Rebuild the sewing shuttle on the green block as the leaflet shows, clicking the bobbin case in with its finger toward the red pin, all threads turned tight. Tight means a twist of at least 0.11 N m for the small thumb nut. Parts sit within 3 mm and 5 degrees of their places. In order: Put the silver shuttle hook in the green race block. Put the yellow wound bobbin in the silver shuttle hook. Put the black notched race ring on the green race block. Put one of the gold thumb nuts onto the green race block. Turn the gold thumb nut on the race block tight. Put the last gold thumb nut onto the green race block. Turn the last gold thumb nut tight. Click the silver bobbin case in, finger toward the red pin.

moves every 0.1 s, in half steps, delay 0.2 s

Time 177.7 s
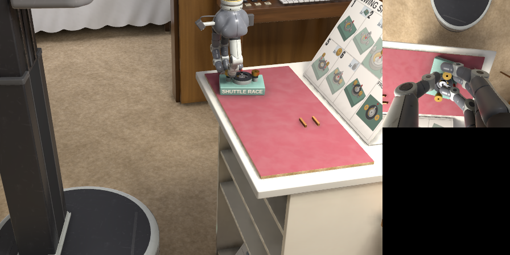C531 R525657603500600500467500594028t500475676i530496667m500527678r470496667e478522660

R501500502499406498500
R501500502499406498500
R501500502500408500500
R501500502500408500500e496506508
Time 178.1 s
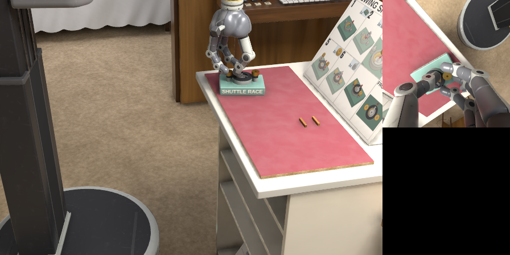C531 R525657603500600500413500549028t500475676i530496667m500527678r470496667e478523661

R499500503500406500500
R499500503500406500500
R498500501500408500500e498508507
R498500501500408500500
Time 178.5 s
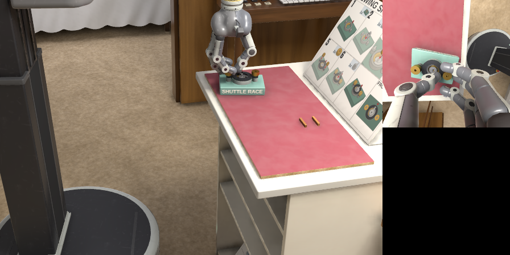C531 R525657604500600500402500478028t500475676i530496667m500527678r470496667e477524662

R498500501500408500500e496512512
R498500501500406500500e487546536
R498502501500404500500e477584558
R499500503502402499500e481576546
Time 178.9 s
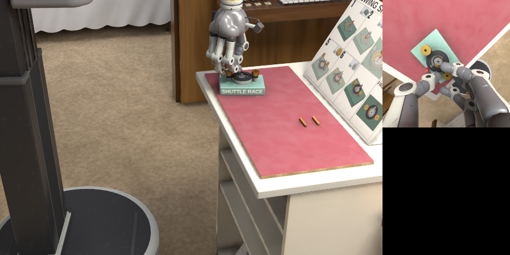C531 R525657604500600500441500419028t500475676i530496667m500527678r470496667e477526664

R498500501502402499500
R499502496500408500500
R499502498499434498500
R498500501502460499500
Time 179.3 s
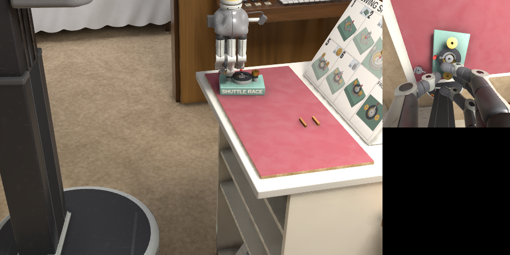C531 R525657604500600500513500401028t500475676i530496667m500527678r470496667e473540673

R500500500500472500500
R501502497500476500500
R500502500500474500500e497514505
R498502501500474500500
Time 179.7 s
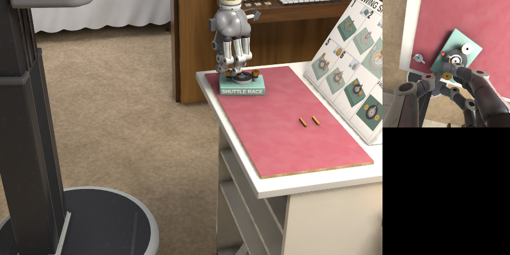C531 R525658604500600500549500413028t500475676i530496667m500527678r470496667e472542674

R497502499500474500500
R499502498500474500500e487552519
R500502500500482500500e481574525
R501502502500492500500
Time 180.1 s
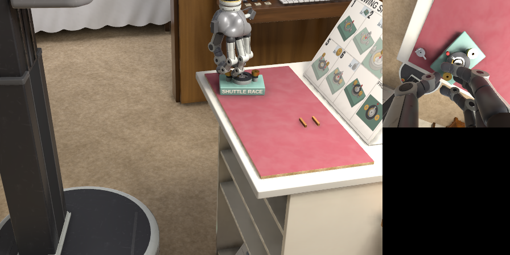C531 R524658604500600500566500425028t500475676i530496667m500527678r470496667e472545675

R500500500
hold
Rm500498500
Rt500506500m500491498
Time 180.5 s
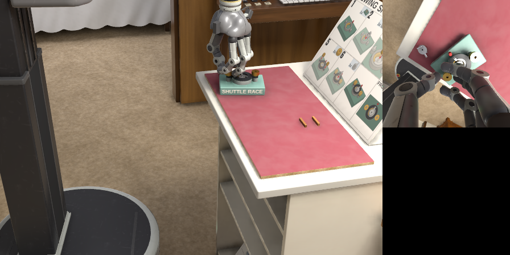C531 R524658604500600500572500431028t500475676i530496667m500527678r470496667e469554678

hold
Rm500491498
Rm500491497
Rt500504500m500491497
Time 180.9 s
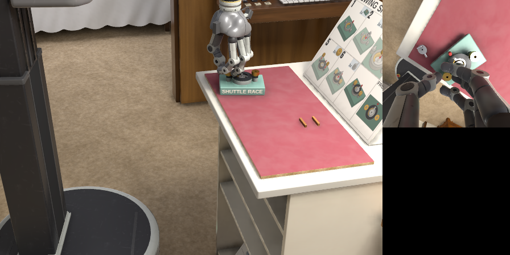C531 R524658604500600500572500431020t500479676i530496667m500523677r470496667e469554678

Rt500506500
Rt500508499
Rt500509498
Rt500509497
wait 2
R502500499500542500500
R502500499500586500500e508474491
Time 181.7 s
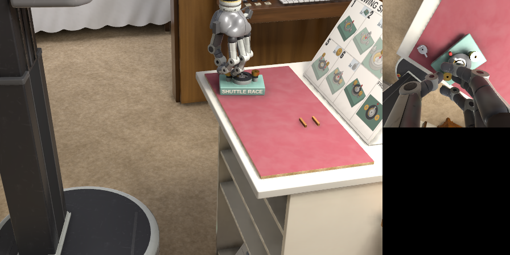C531 R524658604500600500572500431018t500482677i530496667m500523677r470496667e469554678

R502500499500600500500
R502500499500600500500
R502500499500600500500e513450481
R501500497500598500500e521416461
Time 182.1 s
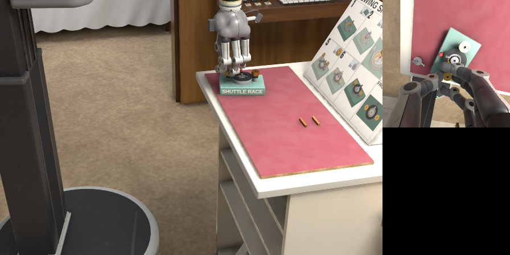C531 R525658604500600500528500404018t500482677i530496667m500523677r470496667e471549677

R501500497498598501500e529396440
R501500497498594501500e525406435
R501500497500594500500
R499498498500594500500
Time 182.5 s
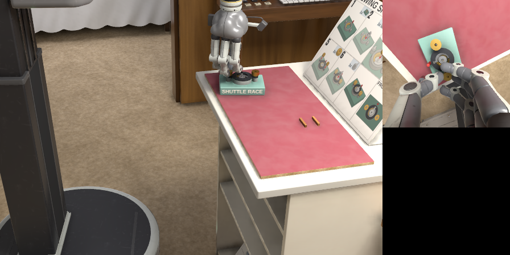C531 R525658604500600500453500412018t500482677i530496667m500523677r470496667e476532668

R499500498498594501500
R501500497498594501500
R499500498500594500500
R499500498500594500500
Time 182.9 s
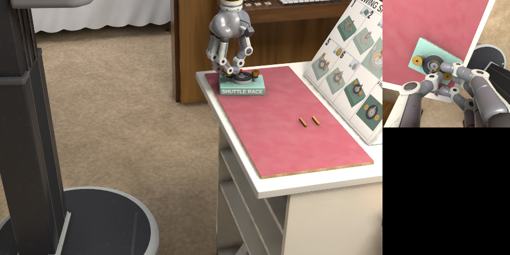C531 R525658604500600500406500466016t500482676i530496667m500522677r470496667e478524661

R499500496500594500500
R499502496500596500500e503500497
R497502499502596499500
R497502499500594500500
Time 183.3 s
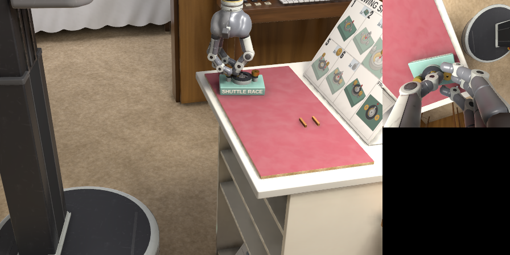C531 R525658603500600499407500537016t500482676i530496667m500522677r470496667e478522660

R497502499501594502500e502502499
R498502501501596502500
R499502503500596500500
R498502501500580500500
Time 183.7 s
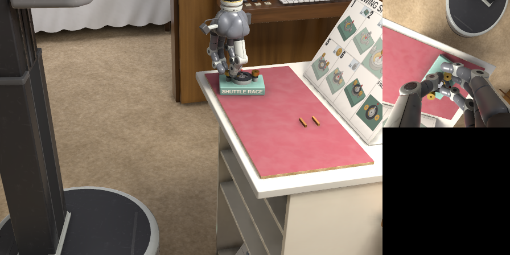C531 R525658603500600500456500590016t500482676i530496667m500522677r470496667e479522659

R498502501502542499500
hold
hold
Rt500491500m500506500
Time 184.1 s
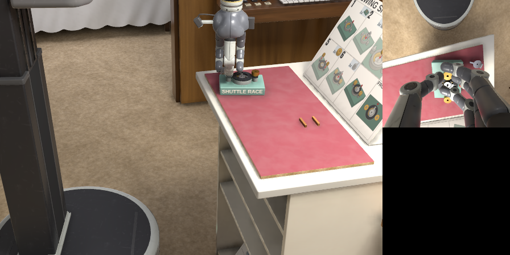C531 R525658603500600500510500599016t500483676i530496667m500522677r470496667e479521658

Rt500493498
hold
Rt500494499
Rt500497501m500500501
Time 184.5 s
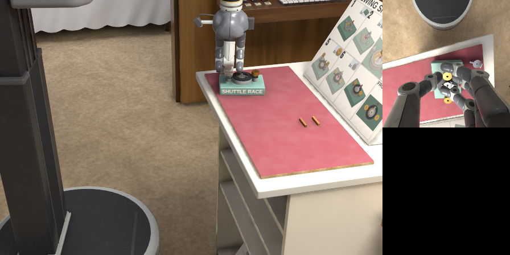C531 R525658603500600500511500599024t500478676i530496667m500526677r470496667e479521658

Rt500499501m500499501
Rt500501501
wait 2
R500496500498458501500e496506508
R500494500498416501500
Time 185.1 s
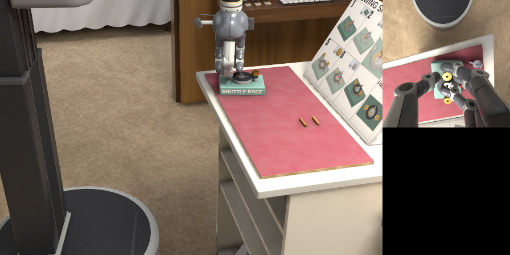C531 R525658603500600500511500599029t500475676i530496667m500527678r470496667e479521658

R501496502500404500500
R501500502500406500500e499502503
R502500499500408500500
R501500502500408500500e498506507
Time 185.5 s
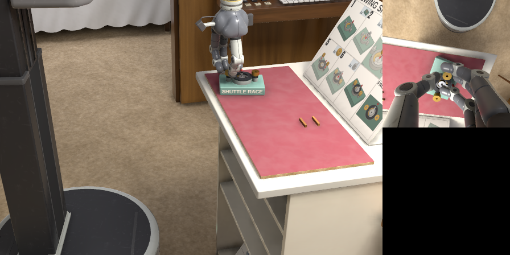C531 R525657603500600500461500592029t500475676i530496667m500527678r470496667e478521659

R501500502500408500500
R501500502500408500500
R500498500500408500500e497504505
R500500500500408500500
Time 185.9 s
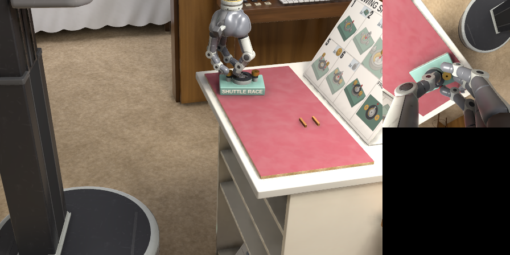C531 R525658603500600500410500543029t500475676i530496667m500527678r470496667e478522660

R499500503500408500500
R501500502500408500500
R500500500500408500500e497504505
R498500501502408499500
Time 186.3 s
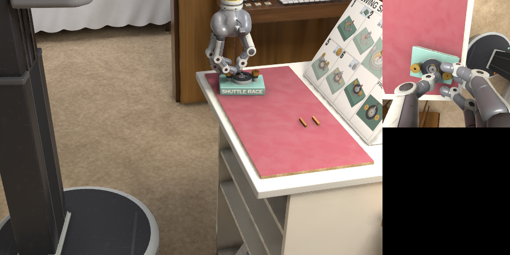C531 R525657604500600500404500473029t500475676i530496667m500527678r470496667e478523661

R497498503502408499500e496504508
R498498501500408500500
R498500501500408500500
R498502501500408500500e498510507
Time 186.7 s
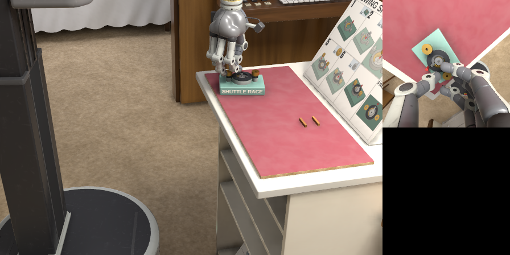C531 R525657604500600500445500416029t500475676i530496667m500527678r470496667e477524662

R497500499500408500500e489536531
R497500499500408500500e480574555
R498504501500404500500e474602563
R500506500502414499500e482582542
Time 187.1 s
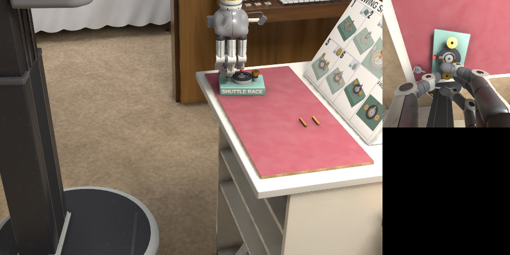C531 R525657604500600500514500401029t500475676i530496667m500527678r470496667e476528665

R500504500502454499500
hold
R499500498500500500500
hold
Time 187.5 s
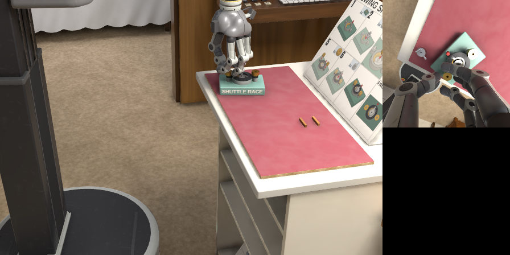C531 R524658604500600500566500425028t500475676i530496667m500527678r470496667e472543674

Rt500506500m500495501
Rm500491498
Rm500491498
Rm500490497
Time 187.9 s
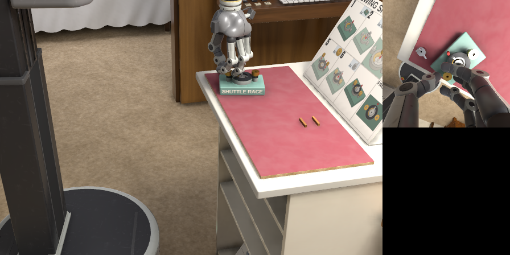C531 R524658604500600500566500425027t500476676i530496667m500526678r470496667e472543674

Rt500503500m500490497
Rt500504500
Rt500506499
Rt500507499
Rt500508498
Rt500508497
hold
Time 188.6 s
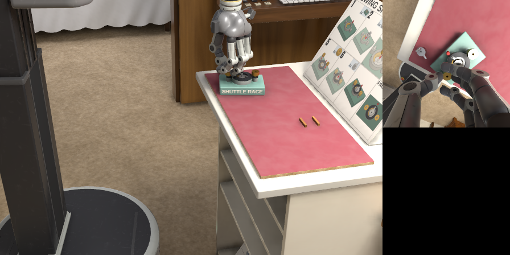C531 R524658604500600500566500425017t500481677i530496667m500522678r470496667e472543674

hold
R502500499500542500500
R502500499500584500500
R502500499499596498500e511460477
R502502499500598500500e518426458
R502502499500598500500e525404435
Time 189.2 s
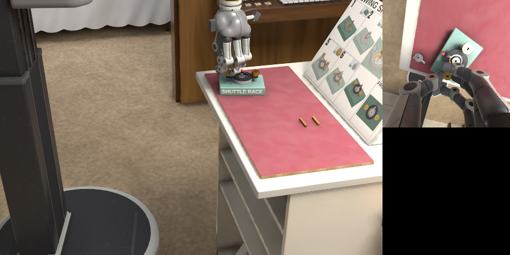C531 R524658604500600500539501408016t500482676i530496667m500522678r470496667e473540673

R504500501500594500500t500499500e517430448
R508500497498594501500t500498500
R506502498498594501500t500498499
R503500501500592500500
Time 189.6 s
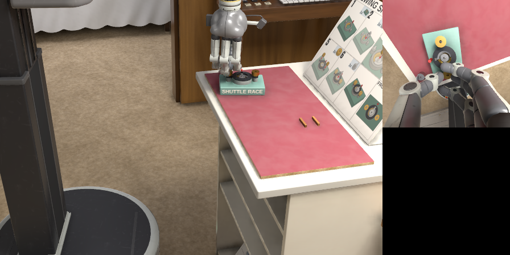C531 R524658604500600501466501406016t500482676i530496667m500521677r470496667e477524662

R500500500500594500500t500502499
R501502502500594500500t500505499e500500500
R501502504500592500500t500507499
R503502501500594500500
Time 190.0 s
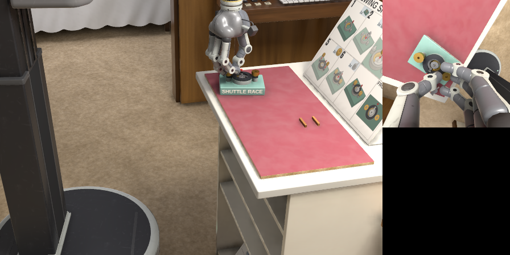C531 R525658603500600500412500453017t500479676i530496667m500519677r470496667e478522660

R502502499500594500500t500501500
R500502500502594499500t500501500e502502499
R501502504502592499500
R501504502500592500500
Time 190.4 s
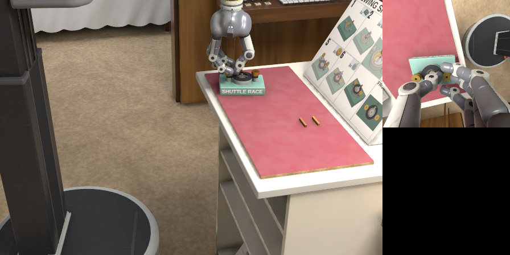C531 R525658603500600499403500524015t500481676i530496667m500520677r470496667e478521659

R499504498500594500500
R499504498500588500500t500503499
R503504501500554500500e501506502
R504502501500518500500t500502499
